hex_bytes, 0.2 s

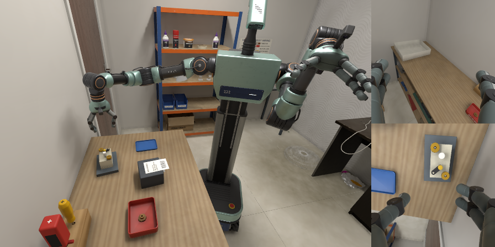R -388 504 770, -1 100 0, -88 -1 -48, 69, tips 0 -44 146, 12 42 147, -12 42 147. L 341 117 409, -41 31 -86, -91 -12 39, 126, tips 0 75 145, 12 -74 147, -12 -74 147. Base. Camera 724, 3 52 86, 100 -5 0

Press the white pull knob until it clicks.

done
